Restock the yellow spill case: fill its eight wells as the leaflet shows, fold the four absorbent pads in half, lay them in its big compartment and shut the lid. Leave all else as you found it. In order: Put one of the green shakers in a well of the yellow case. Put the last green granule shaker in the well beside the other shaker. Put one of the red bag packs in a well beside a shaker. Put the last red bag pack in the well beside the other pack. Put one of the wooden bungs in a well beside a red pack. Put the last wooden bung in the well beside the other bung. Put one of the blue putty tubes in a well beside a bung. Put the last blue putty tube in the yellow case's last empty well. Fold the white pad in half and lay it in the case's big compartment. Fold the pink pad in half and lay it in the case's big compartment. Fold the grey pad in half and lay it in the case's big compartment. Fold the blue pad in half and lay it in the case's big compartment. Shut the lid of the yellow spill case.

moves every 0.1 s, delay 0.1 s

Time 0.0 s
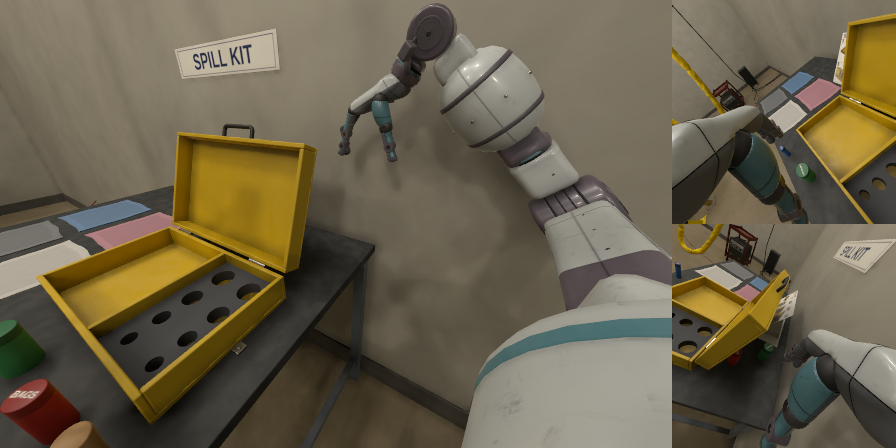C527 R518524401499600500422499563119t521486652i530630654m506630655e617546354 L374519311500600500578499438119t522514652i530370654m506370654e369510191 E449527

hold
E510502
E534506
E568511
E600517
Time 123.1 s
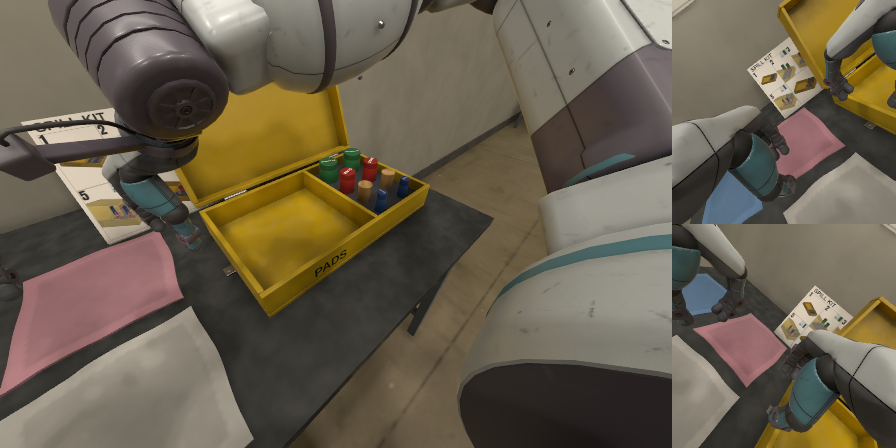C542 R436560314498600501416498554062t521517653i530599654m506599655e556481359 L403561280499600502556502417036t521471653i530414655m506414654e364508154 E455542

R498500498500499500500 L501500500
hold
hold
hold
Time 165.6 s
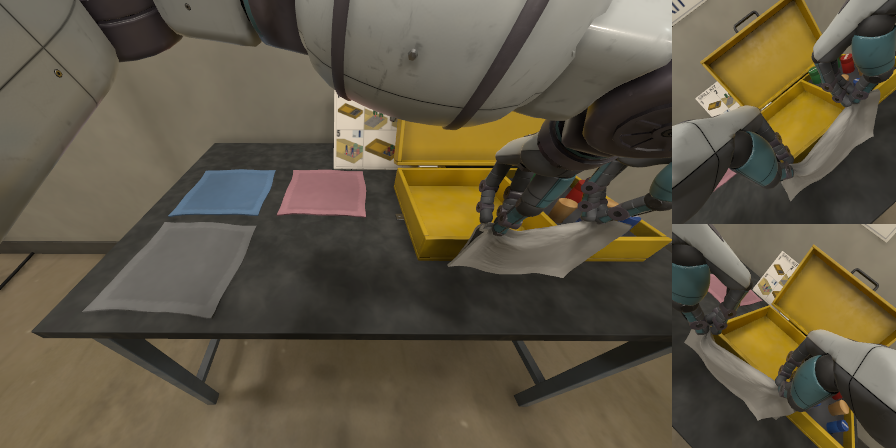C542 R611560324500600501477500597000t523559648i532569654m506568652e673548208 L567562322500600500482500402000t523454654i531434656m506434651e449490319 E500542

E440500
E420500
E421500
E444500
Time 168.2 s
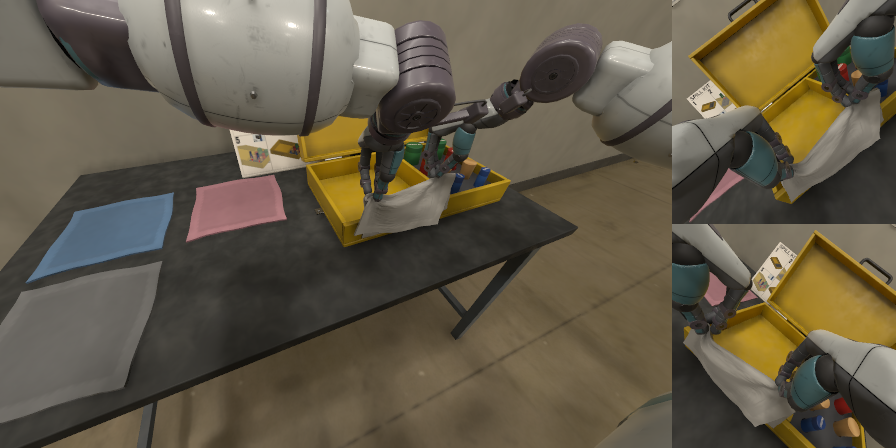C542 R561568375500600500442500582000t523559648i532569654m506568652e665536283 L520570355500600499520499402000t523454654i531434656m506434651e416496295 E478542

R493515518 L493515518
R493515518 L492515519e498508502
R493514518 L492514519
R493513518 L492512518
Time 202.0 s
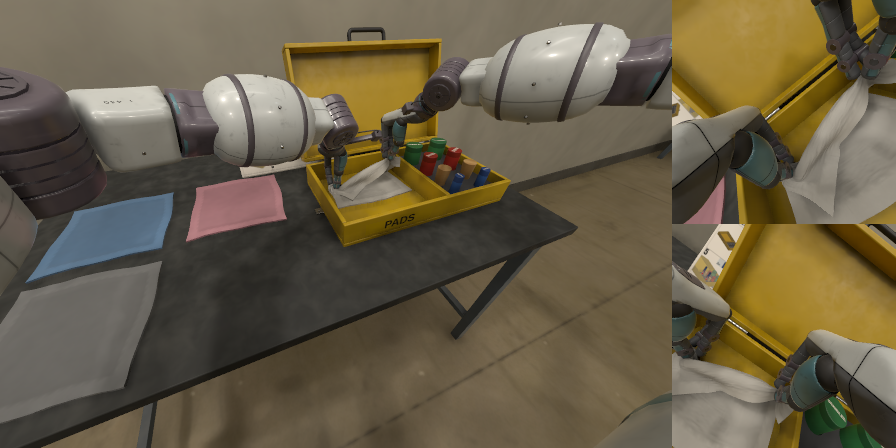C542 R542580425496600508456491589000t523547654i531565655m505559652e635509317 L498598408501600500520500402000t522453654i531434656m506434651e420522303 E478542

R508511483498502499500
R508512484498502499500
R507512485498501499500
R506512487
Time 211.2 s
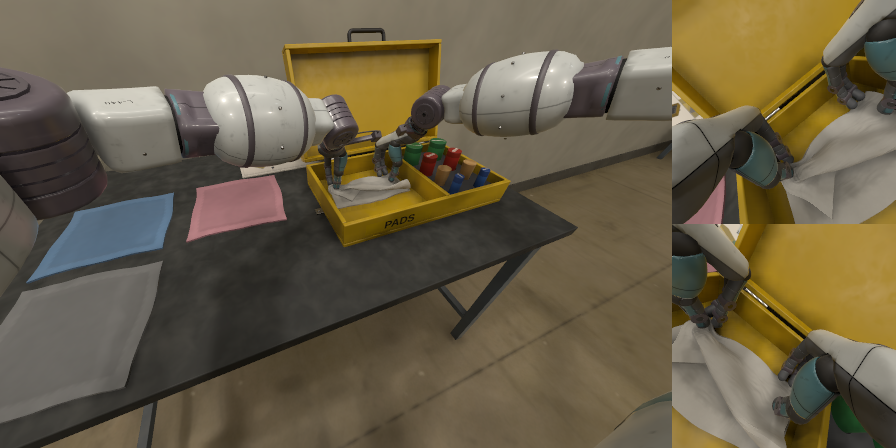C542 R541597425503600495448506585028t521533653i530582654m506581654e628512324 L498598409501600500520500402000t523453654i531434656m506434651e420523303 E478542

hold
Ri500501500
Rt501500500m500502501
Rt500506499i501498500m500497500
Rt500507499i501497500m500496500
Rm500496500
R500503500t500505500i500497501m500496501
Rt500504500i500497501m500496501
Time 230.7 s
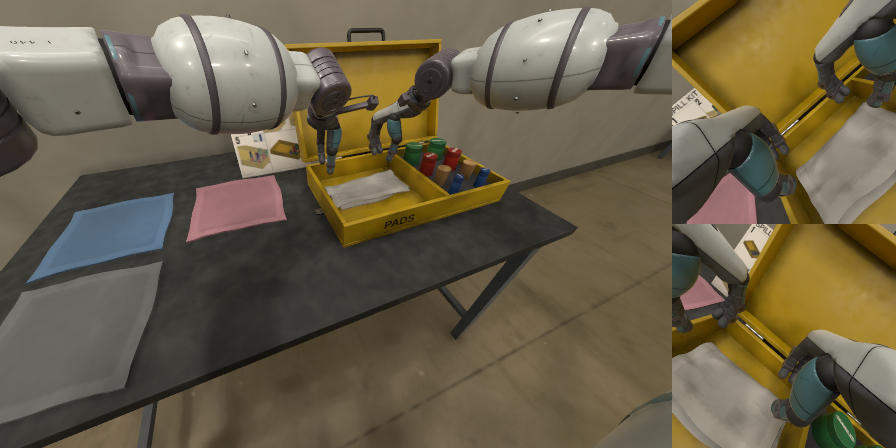C542 R534576422500600501445499583038t521529653i530587654m506587655e630505321 L493578403500600500516500401038t521471653i530413655m505413655e412510298 E478542

R460496482500501500500e483486508 L459496484e462496479
R456500481 L455500483499501500500e462499478
R454500481 L454500482e461499475
R455500480 L455500481e462501474
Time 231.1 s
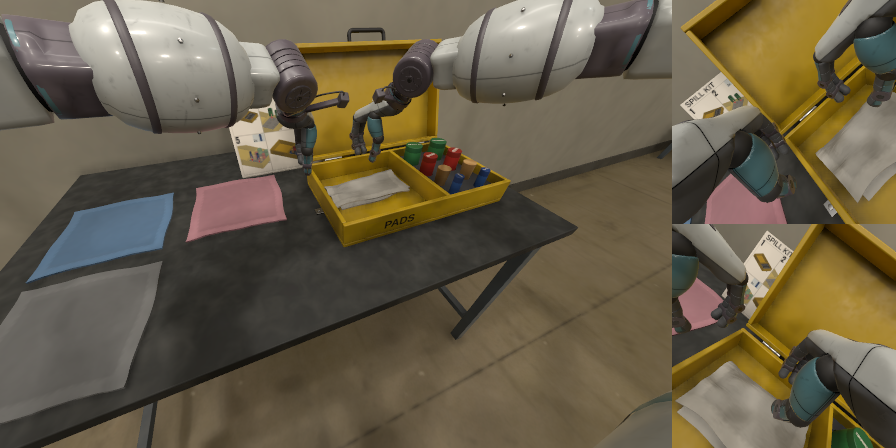C542 R519574414500600501446499584038t521528653i530587654m506587655e624499323 L477576395499600500515500401038t521471653i530413655m505412655e397507289 E478542

R454500480 L455500482e464500473
R455501480 L455501482e465502472
R454501481 L455500482e467501471
R454502481 L455502482e469502471
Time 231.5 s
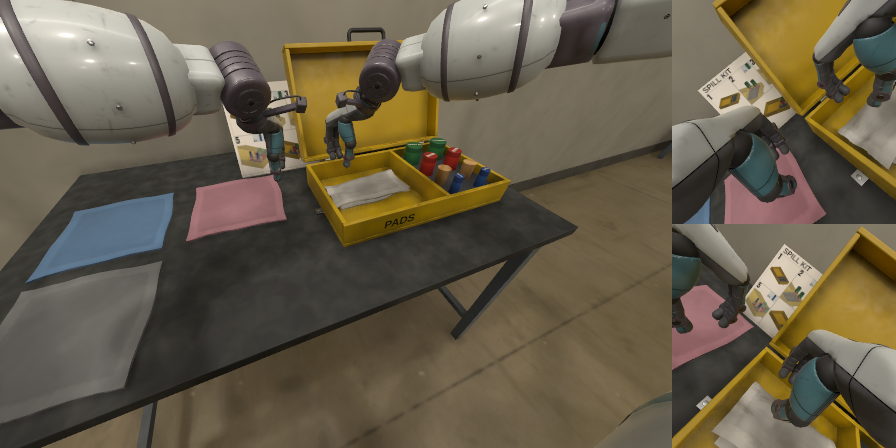C542 R500574406500600501446499584038t521528653i530587654m506587655e612493328 L458576387499600500515500401038t521471653i530413655m505412655e382508278 E478542

R455502481 L455501482e470503470
R457500482 L458500483e473503471
R462502483 L462501484e476505473
R471500487e480502508 L472501489e482502481
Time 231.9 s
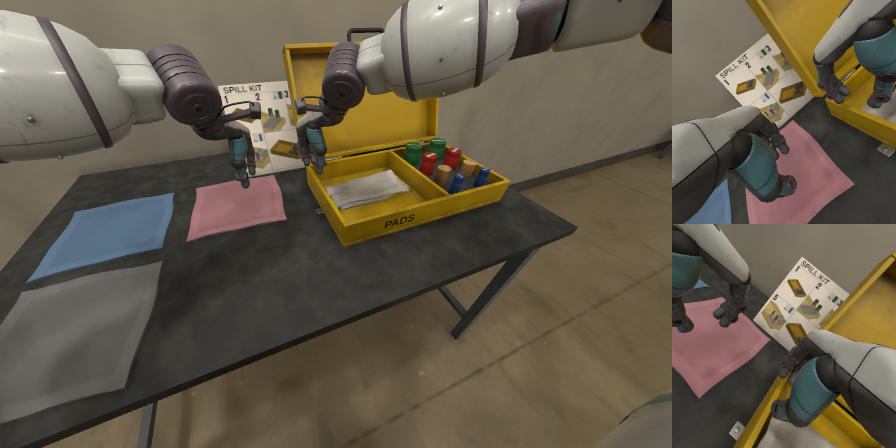C542 R481575398500600501446499584038t521528653i530587654m506587655e599489333 L439576380499600500515500401038t521471653i530413655m505412655e369509265 E478542

R482500492e491510508 L482501493e490500487
R493501497500500500500e498509505 L493500497
Re501505502
hold
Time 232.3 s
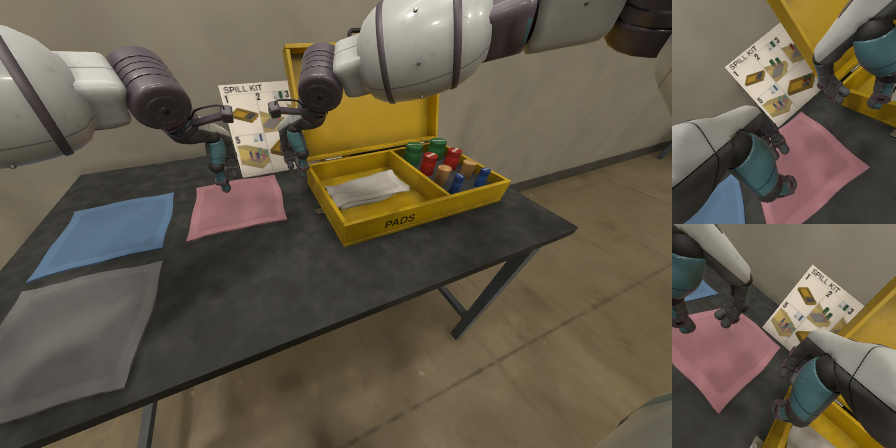C542 R472575394500600501446499584038t521528653i530587654m506587655e593490336 L431576376500600500515500401038t521471653i530413655m505412655e364509258 E478542

hold
hold
hold
B500502500
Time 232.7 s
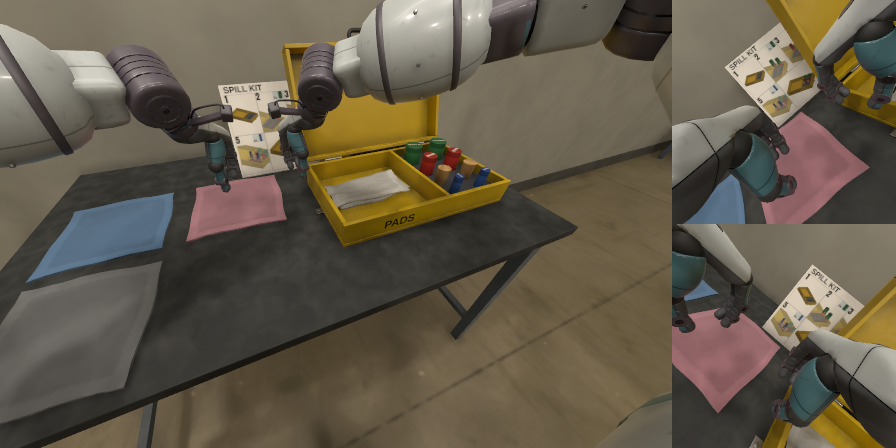C542 R472575394500600501446499584038t521528653i530587654m506587655e593491336 L431576376499600499515500401038t521471653i530413655m505412655e364509259 E478542

B500508500
B500516500
B500524500
B500529500
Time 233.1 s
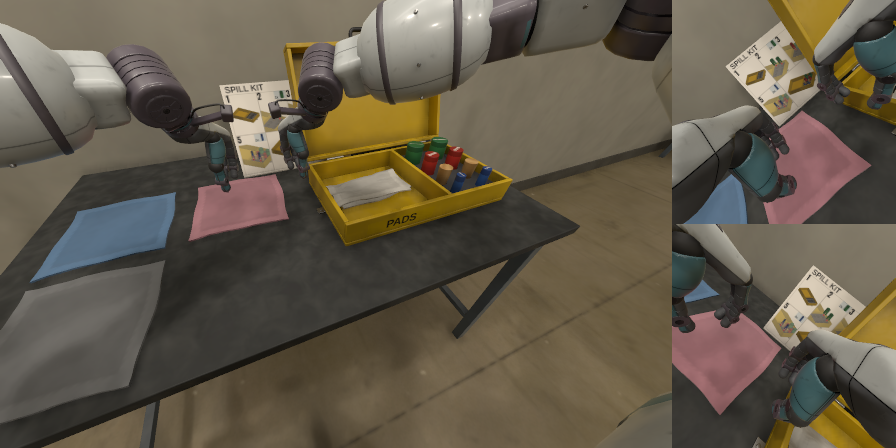C542 R472575394499600501446499584038t521528653i530587654m506587655e593491335 L431576376499600499515499401038t521471653i530413655m505412655e363509258 E478542

B500532500
B500532500
B500529500
B500523500
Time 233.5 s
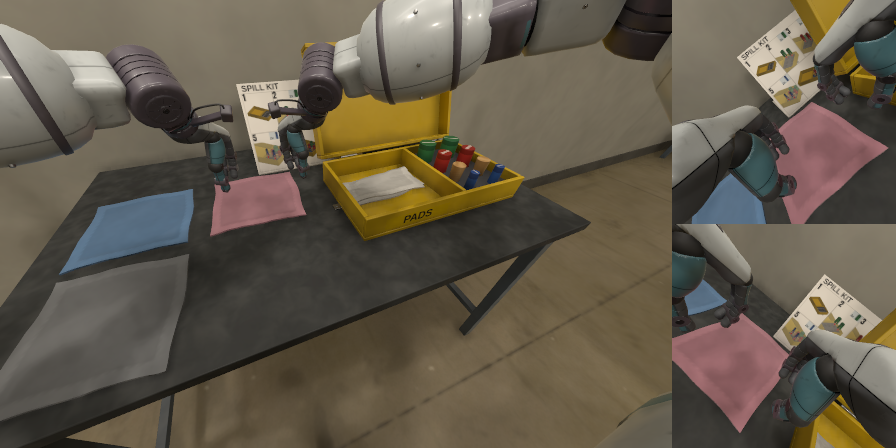C542 R472575394500600501446499584038t521528653i530587654m506587655e593491336 L431576376499600499515499401038t521471653i530413655m505412655e364509259 E478542

B500516500
B500508500
hold
hold
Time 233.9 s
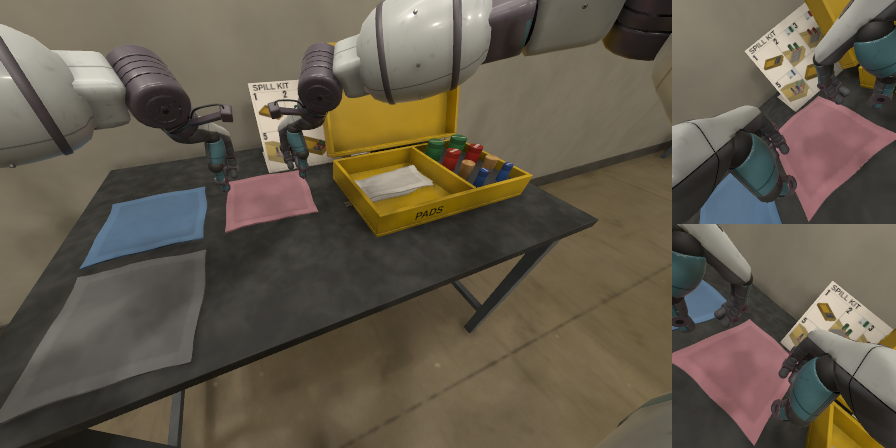C542 R473575394500600501446499584038t521528653i530587654m506587655e594491336 L431576376500600500515500401038t521471653i530413655m505412655e365509259 E478542

hold
hold
hold
hold
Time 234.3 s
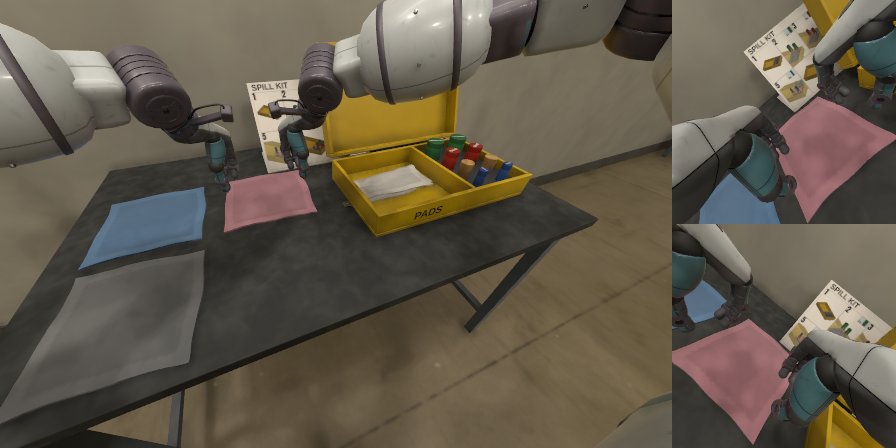C542 R472575394500600501446499584038t521528653i530587654m506587655e593491336 L431576376499600499515499401038t521471653i530413655m505412655e364509259 E478542

hold
hold
R498503504 L498503504
R496506509 L496506509
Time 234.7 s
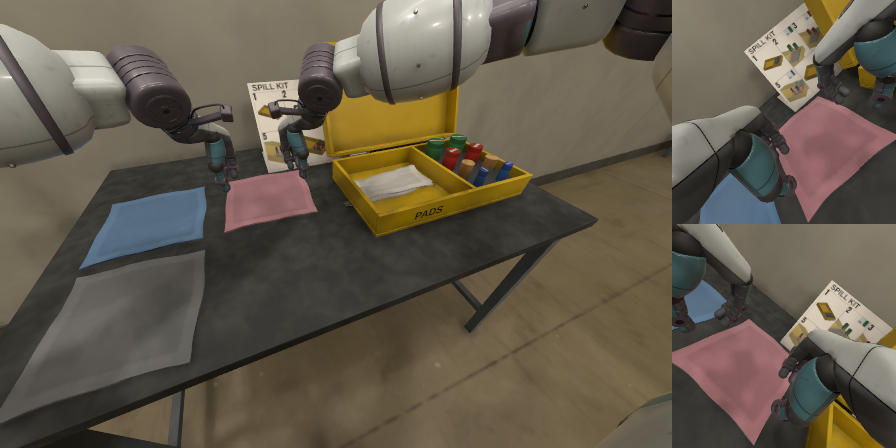C542 R472575394500600501446499584038t521528653i530587654m506587655e593491336 L431576376499600499515499401038t521471653i530413655m505412655e364509259 E478542

R492512517 L492512517
R489517524e486519512 L489517524
R487521527e485528515 L488521528
R489522527e485525513 L488522527
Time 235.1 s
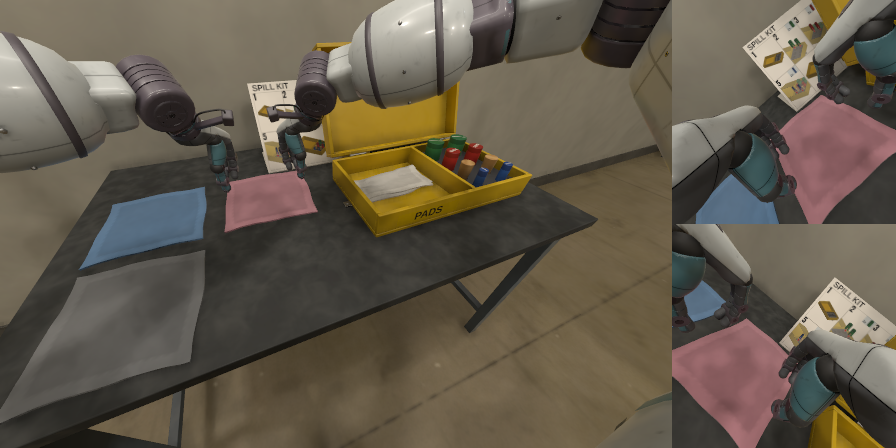C542 R469579400500600501446500584038t521528653i530587654m506587655e589495339 L428580382499600499515499401038t521471653i530413655m505412655e366513262 E478542

R491521522e487517509 L490520522
R493519515e489514507 L493519515
R495518509e493518507 L495518510502500500500
R497517507e500523506 L497518507
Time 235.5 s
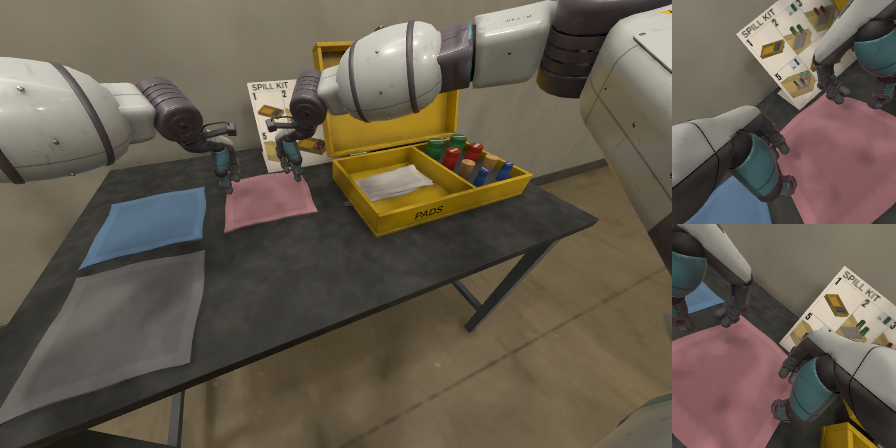C542 R465588409500600500446500584038t521528653i530587654m506587655e583503343 L424589391500600499515499401038t521471653i530413655m505412655e369518267 E478542

R498514505e499518505 L498513505
R499509504 L499509503
hold
R500501499
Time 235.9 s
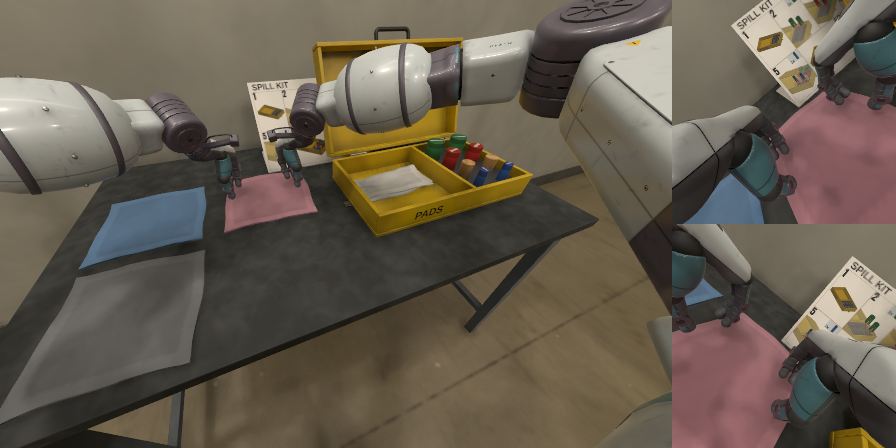C542 R464593412500600500446500584038t521528653i530587654m506587655e582510345 L423595394500600500514500401038t521471653i530413655m505412655e369521268 E478542

hold
hold
R501503500 L501503501
R503505499 L503506501
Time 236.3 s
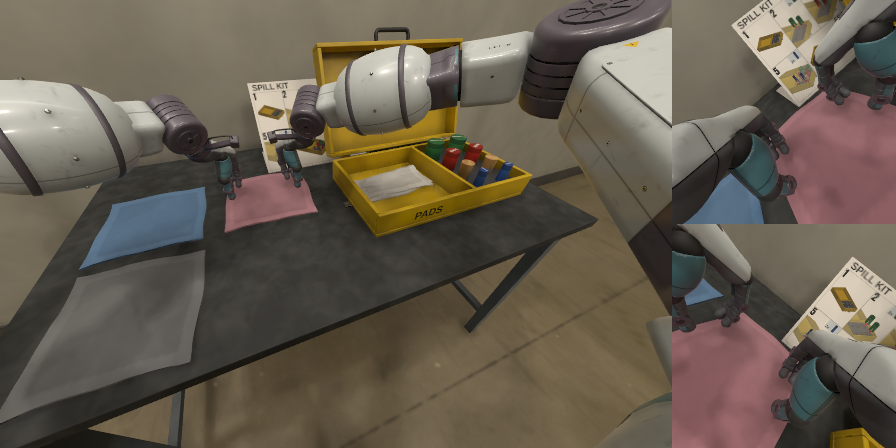C542 R464594412500600501446499584038t521528653i530587654m506587655e582510345 L423595394500600500515500401038t521471653i530413655m505412655e369521269 E478542

R505508499 L505510500
R505510499 L505511500
R504511499 L503510500e502503503
R502509499 L502509500e502499502
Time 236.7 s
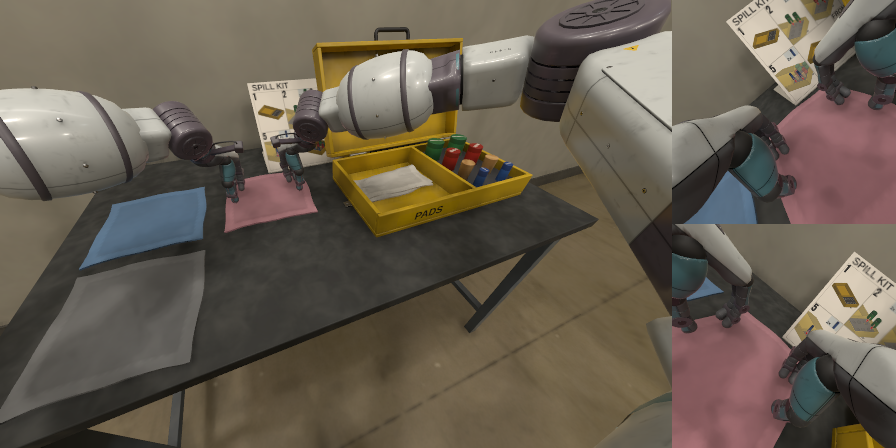C542 R466597411500600501446499584038t521528653i530587654m506587655e583511345 L424599394500600500515500401038t521471653i530413655m505412655e370523270 E478542

R501507499 L501507500e501501501
R500505500 L500504500
R500503500
hold
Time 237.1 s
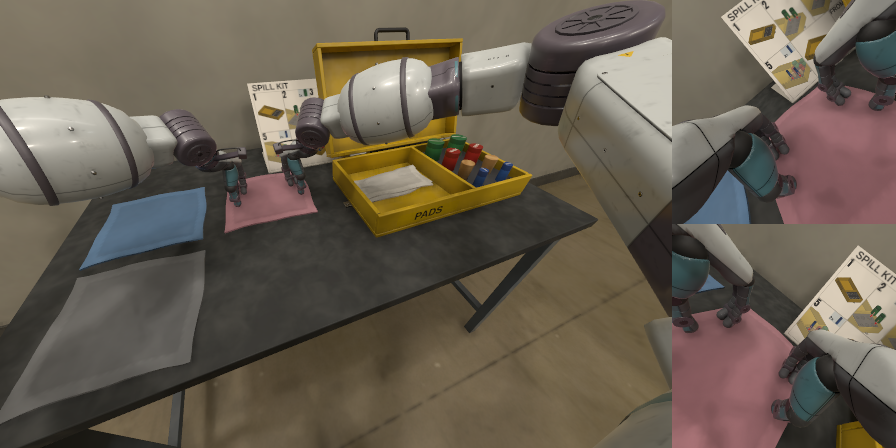C542 R466600411500600501446499584038t521528653i530587654m506587655e583513346 L425602394500600500515500401038t521471653i530413655m505412655e370524270 E478542

hold
L500501500
R500501500 L500502500
R500503500 L500503500
R500504500 L500503500
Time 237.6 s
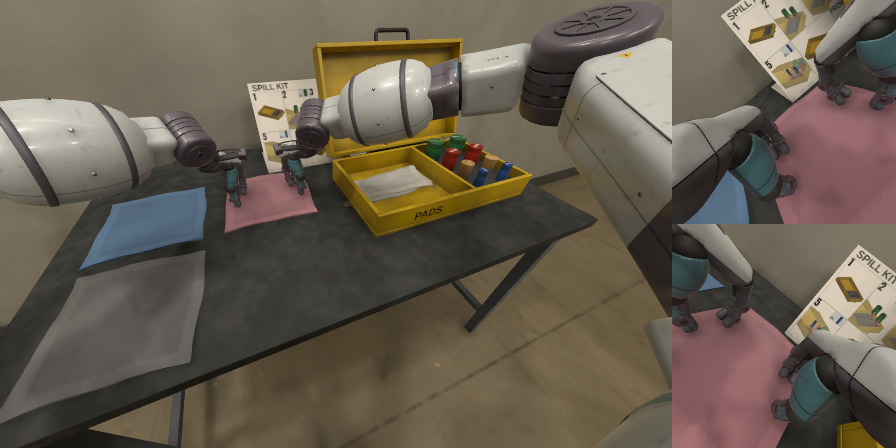C542 R466600411500600501446499584038t521528653i530587654m506587655e583513346 L425602394500600500515500401038t521471653i530413655m505412655e370524270 E478542

R500504500 L500503500
L500503500
Rm500501500 L500504500
L500504500
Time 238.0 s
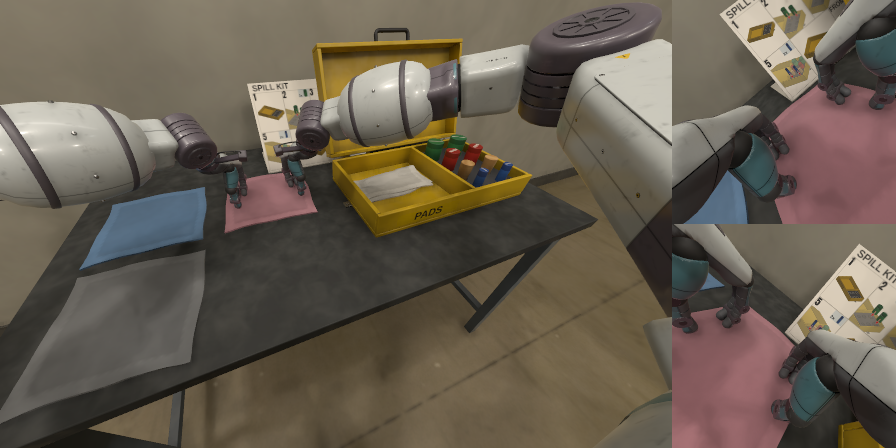C542 R466601411500600501446499584039t521528653i530587654m506587654e583513346 L425603394500600500515500401038t521471653i530413655m505412655e370525270 E478542

R500504500t500501500 L500504500
Rt500501501 Lm501500500
hold
Ri499500501
hold
Rt500503499i500499500m500499500 Lt500498500i500502500m500502500
Rt500507499i500496499m500496500 L500504501t500495500i500505500m500505500
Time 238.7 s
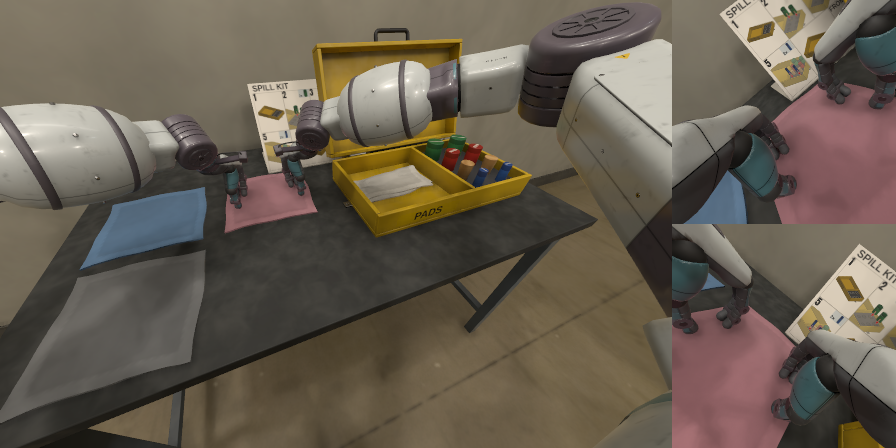C542 R466601411500600501446499584038t521529654i529587655m506588654e583513346 L425604394499600501515501401038t521471653i530412655m506412655e370525271 E478542

Ri500493499
Rt500505500i500494500m500495500 Li500506500m500506500
Rt501505500m500495500 Lt500494500i500507500m500506500
Ri500494500m500495500 Lm500506500
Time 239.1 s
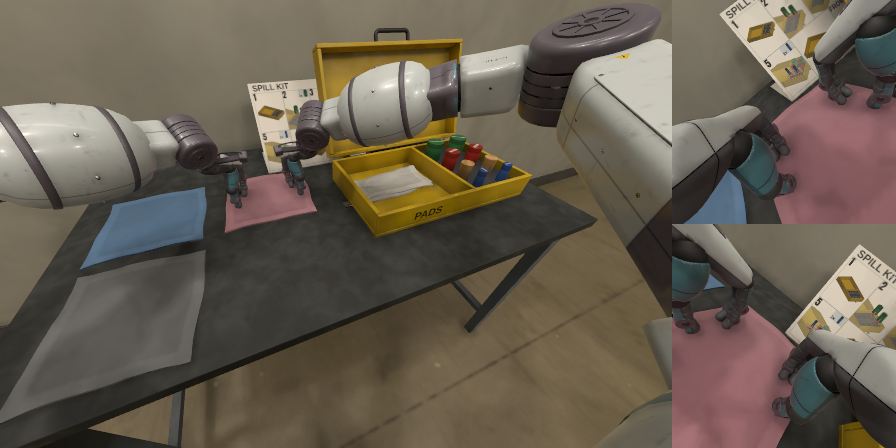C542 R466601411500600501446499584032t521532653i529584655m506584654e583513346 L425604395499600501515501401033t521469654i530416655m506416655e370525271 E478542

Rt501506500i500493500m500495500 Lt500494499i500508499m500507499
Rt501501500i500495500m500495500 Lt500493499i500509499m500507499
R501504500i500498499m500495500 Li500508499m500507499
Rm500494500 Li500503499m500506499
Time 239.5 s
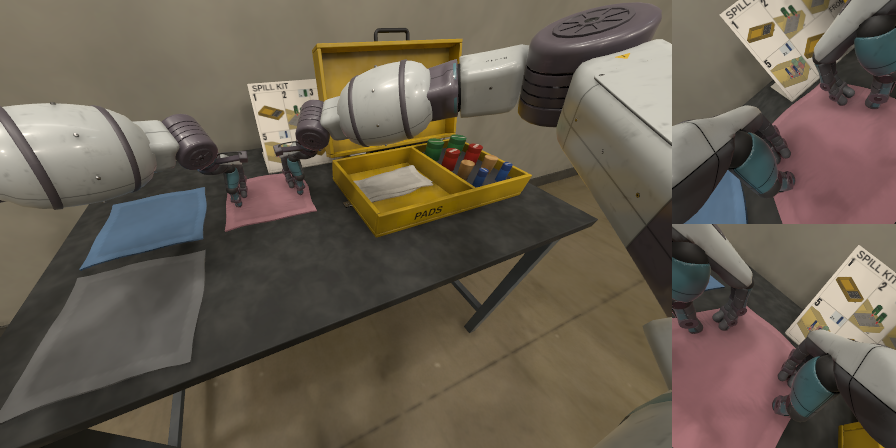C542 R466601411499600501446499584027t521533654i530582656m506579655e583513346 L425604395499600501514501401022t521464653i530422655m506422655e370526271 E478542

Rm500494500 Lt500495500m500506500
Rm500494499 Lm500506500
Rm500493499 Lt500495500m500501500
Rm500493499 Lt500494500i500501500m500501499
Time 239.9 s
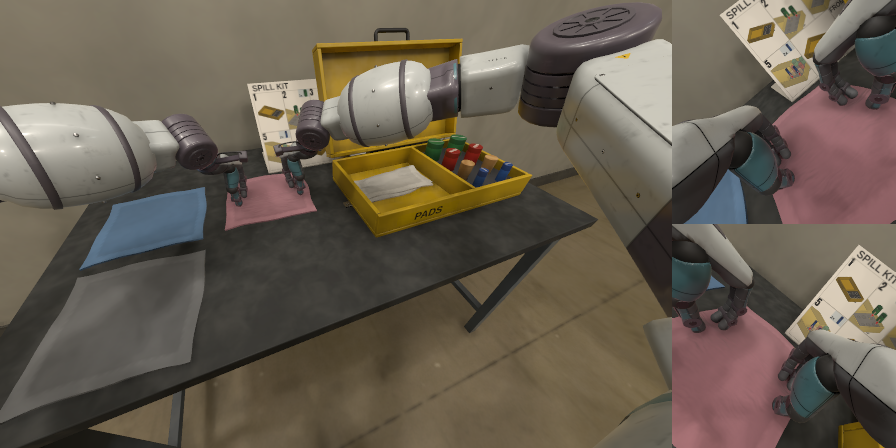C542 R466601411499600501446499584024t521533654i530582655m506574655e583513346 L425603395499600501514501401017t521461654i530423655m506425656e370525271 E478542

Lt500494500
Rm500494500 Lt500493499
R501505500m500494500 Lt501491497i500505498m500505498
Rm500494500 Lt502478492i499514495m500510496
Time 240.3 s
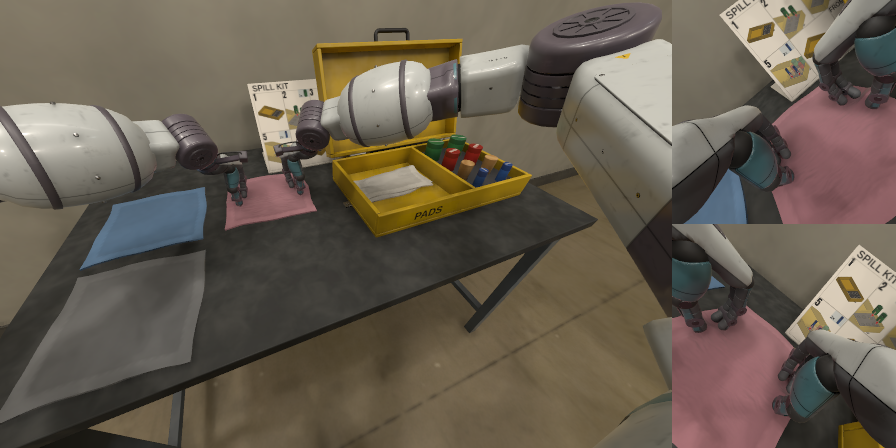C542 R466601411499600501446499584021t521534654i530582655m506568655e583513346 L425603395499600501514501401015t521458654i530422655m506424655e370525271 E478542

Rt501508499i500495499m500496498 L499504500t504468486i499521492m500514494
Rt502522494i500487496m501492495 Lt503470487i499520493m501513495
Rt503534488i500479493m501488493 Lt503476489
R501503500t504534487i500479493m501489495 L499503500
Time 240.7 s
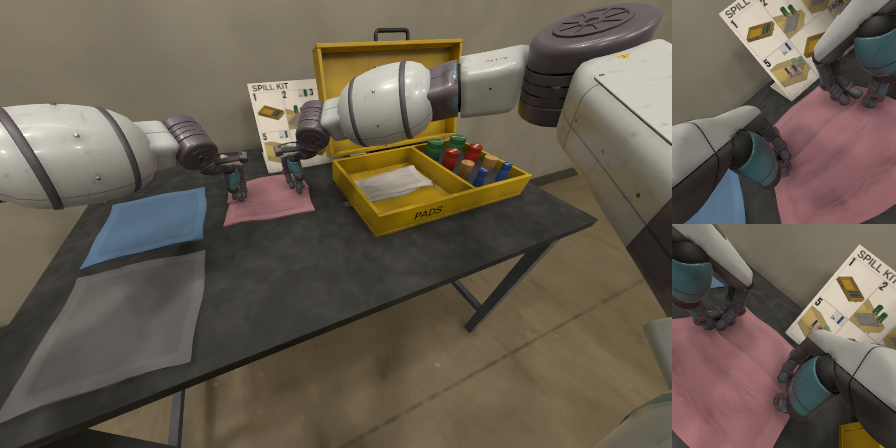C542 R466601411500600501446499584005t522543652i530574653m506563653e583513346 L425604394500600501514501401000t523445650i530428653m506434652e370526271 E478542

R500502501t503525489i500487495 L499504500t502477489i500520492m500507497
R500503501i499488495m501490495
Rt503526489i499487495m500489495 Li499520492
R500504500i499486495m500488495 L499504500m500505498
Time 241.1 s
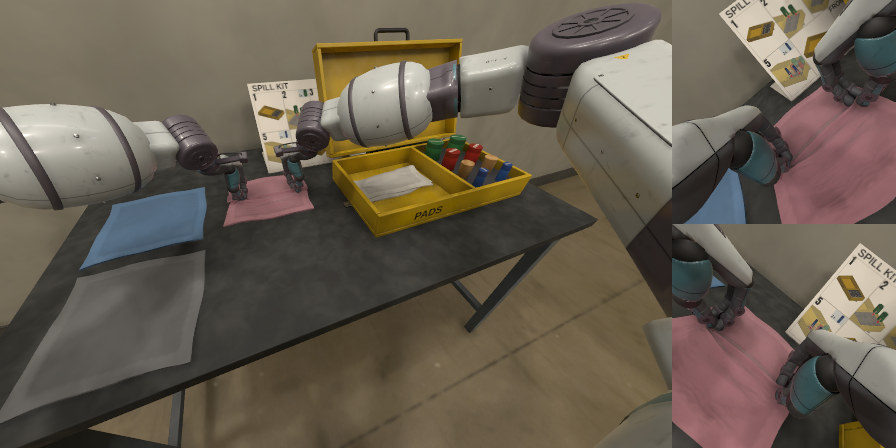C542 R466602411500600501446499584000t523548651i530568652m507563653e583513346 L425604394500600501515501401000t523440648i532431653m506437651e370526271 E478542

Rt503527489
Ri500485494m502488495 Lt503480490i499519492
Rt503528488i500484493
Rm502488494
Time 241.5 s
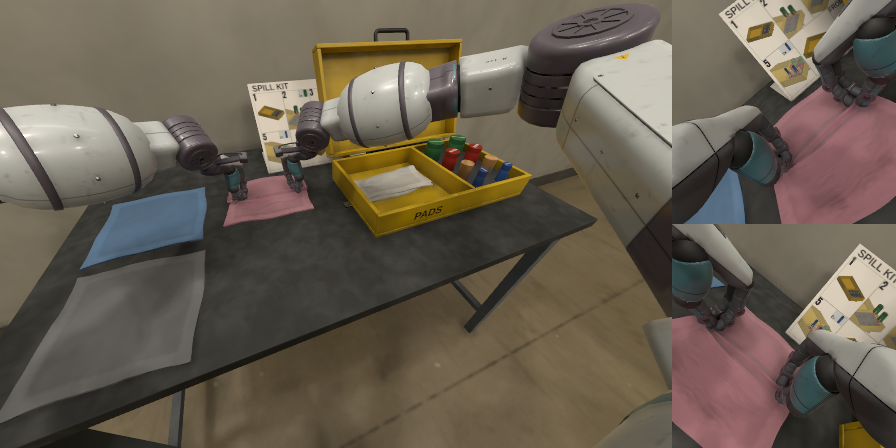C542 R466601411500600501446499584000t523548651i530568652m506561654e582513346 L425604394500600501514501401000t523440648i531430654m506437651e370526271 E478542

Rt502529488
L500505500
hold
L500504500
hold
Ri498483493
hold
hold
R500504501t503529487
hold
L499505500
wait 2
L500504500
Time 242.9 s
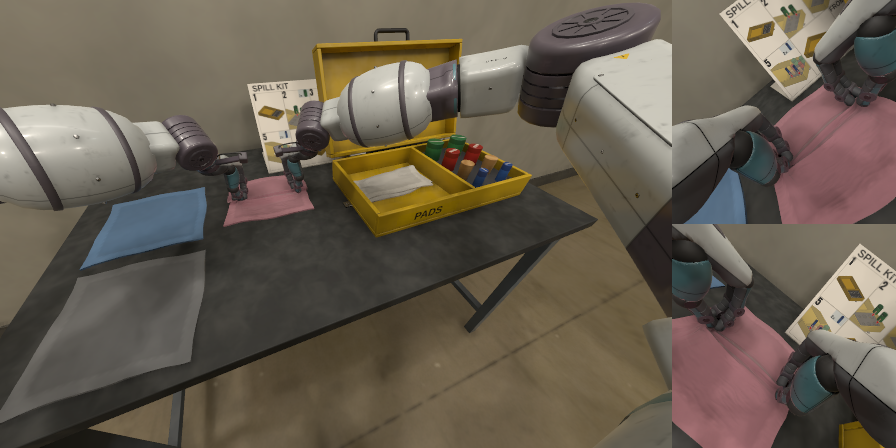C542 R466601411500600501446499584000t523548652i529568653m507561654e583513346 L425604394500600501515501401000t523440648i532430654m506437651e370526271 E478542

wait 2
L500501500499499500500t502484493i497516493m501502499
L500498500498499499500t500502499i497504497m500492501
L499495501t499523504i498490500m500483502
L499492501t499528505i500485501m500479503
L500492501t500530505i500484502m500483503
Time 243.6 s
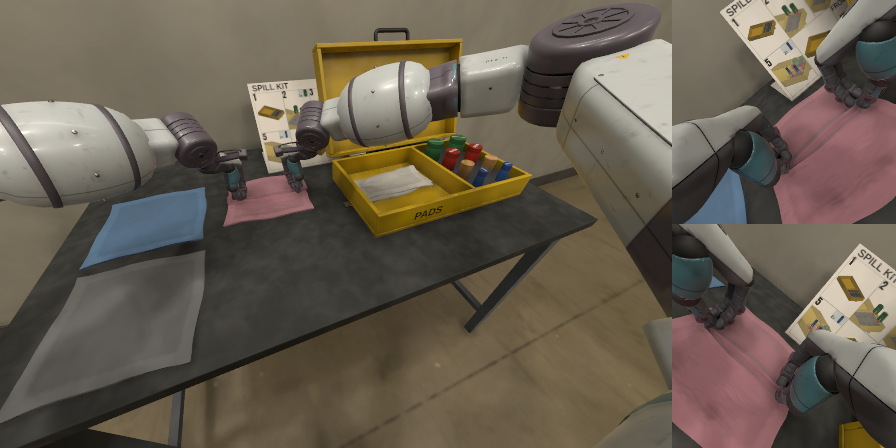C542 R466601411500600501446499584000t523548652i529568653m507561654e583513346 L425603394500600499516499401000t522444649i530429653m506430652e370525271 E478542

L500493501t499522502i500492501m500492501
L500496501t500507500
L499497500t500499500
R500505500 Lt500495500
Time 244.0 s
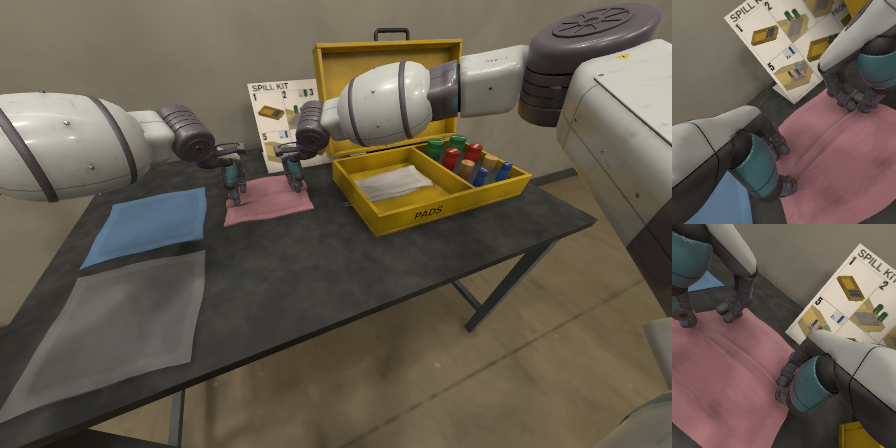C542 R466601411500600501446499584000t523548652i529568653m507561654e583513346 L425600394501600499516499401040t521475654i530414655m506415654e370524270 E478542

hold
L500501501
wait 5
L499502501
hold
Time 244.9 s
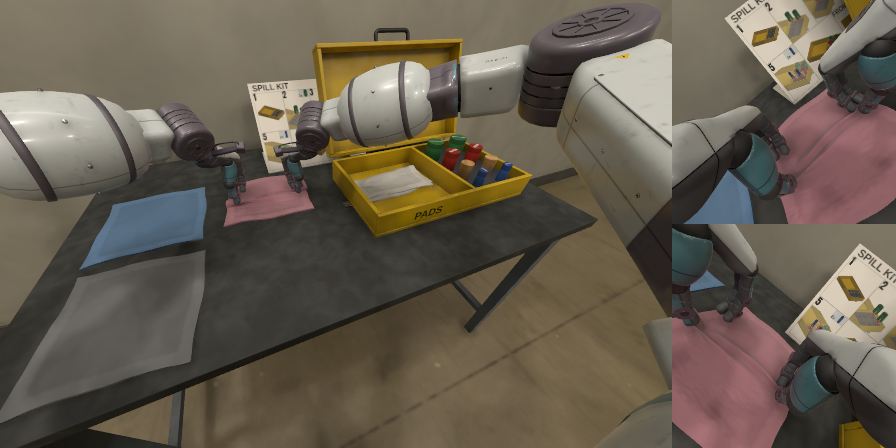C542 R466601411500600501446499584000t523548652i529568653m507561654e583513346 L425599394500600499516499401035t521470654i530414655m506415654e370524270 E478542

hold
L500501501
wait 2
L500502498
L501503495
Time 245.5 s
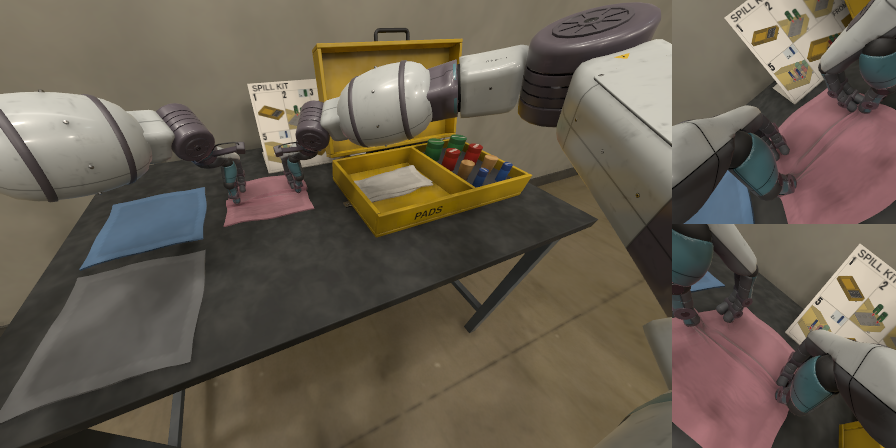C542 R466601411500600501446499584000t523548652i529568653m507561654e583513346 L425599394500600499516499401035t521470654i530414655m506415654e370524270 E478542

L501504494
L501505494499500500500
L501507496
L501508499
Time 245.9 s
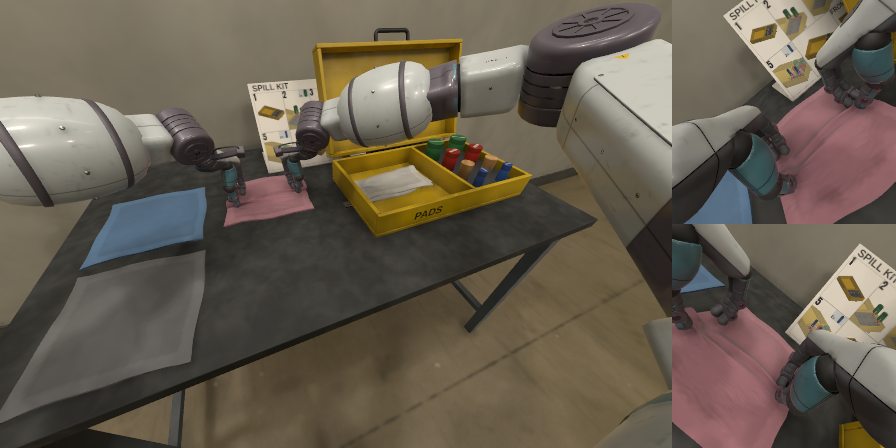C542 R466601411500600501446499584000t523548652i529568653m507561654e583513346 L425601392500600499516499401035t521470654i530414655m506415654e369525269 E478542

L500508501e501499501
L500506501e501499501
L500503501
hold
